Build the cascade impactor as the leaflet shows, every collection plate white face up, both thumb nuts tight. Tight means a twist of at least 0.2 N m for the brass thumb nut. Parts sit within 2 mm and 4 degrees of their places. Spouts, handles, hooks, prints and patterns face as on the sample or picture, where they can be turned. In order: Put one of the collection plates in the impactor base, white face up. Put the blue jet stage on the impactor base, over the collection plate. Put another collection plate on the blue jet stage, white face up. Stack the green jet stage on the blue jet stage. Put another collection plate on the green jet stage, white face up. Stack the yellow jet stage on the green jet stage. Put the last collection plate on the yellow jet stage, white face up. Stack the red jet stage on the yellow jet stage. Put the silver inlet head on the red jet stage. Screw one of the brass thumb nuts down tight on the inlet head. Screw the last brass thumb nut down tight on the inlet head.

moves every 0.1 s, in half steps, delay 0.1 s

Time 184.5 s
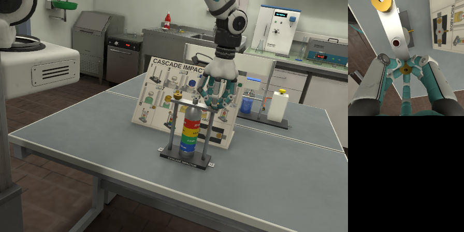C523 R542574464500600500598500481022t500480643i518492645m513513644r491516645l482498644e469447434

R494494502502608499500
R496494501500608500500
R496494501501608502500
R496494501500608500500
R496494501500608500500i464516467m472473468r521468467l538505468
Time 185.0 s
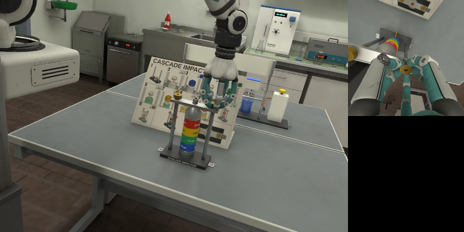C523 R542574464500600500537500407022t500480643i518493645m513514644r491515645l482497645e469447434

R497494503502608499500
R497494503502608499500
R497494503499608498500
R499494503500608500500t500523485i462508468m479469469r528473468l535517468
R496492501500598500500i463501471m485467470r532477468l532523469
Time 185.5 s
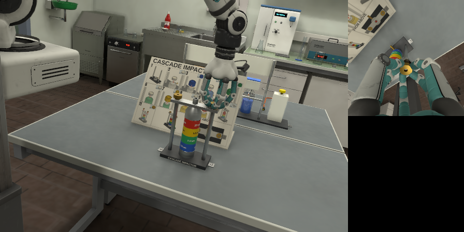C523 R542575464499600500442500418021t500481643i517511641m497519641r483505642l491484642e469447434

R497490499499582498500i464489475m493465474r534483472l522532474
R499488498499552498500t500522485i468491478m495468477r527483475l524525474
R499486496500522500500t500520487i469489480m499470481r526485478l523524476
Rm499471481r525486478l522523476
Rt500519487i471488481m500471482r526488479l522524477
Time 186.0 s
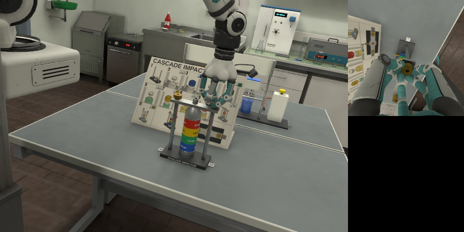C523 R542575465500600500414500449019t500482642i514516638m492517639r484500640l493485641e469447434

Rt500517489i473491482m498474483r522487480l522520478
R498486494500500500500t500508496i487496493m497489494r510493493l510509492
Rt500499500i500500501m500500501r500500501l500501500
R499488496498500501500i501499500m501500500r500501500l499500500
R497488497498498501500i501499500m502500500l499501500
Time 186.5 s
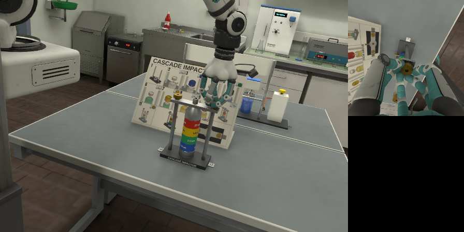C523 R542574465500600500414501449024t500480643i515517639m491519640r481500642l492483642e469447434

R497492497500494500500t500500499i501499499r502501498l499502499
R497496497500488500500t500499499i502498500m502500499r501502499l498502499
R499498496498472501500t500497499i503498500m503502499r500503499l496502499
R497498497498454501500t500498500m504502500
R497498499500430500500t500499500m504502501r501503500l497501500
